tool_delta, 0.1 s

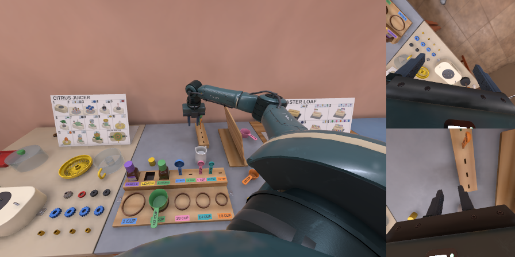R 2 414 580, -2 99 14, 99 0 10, 34. L -505 163 3, 1 100 -1, -77 0 -64, 110. Base. Head -40 38. Camera 564, 0 61 79, 100 0 0

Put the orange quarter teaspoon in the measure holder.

R552534509500504500500 L500500500 B500500500 E500500
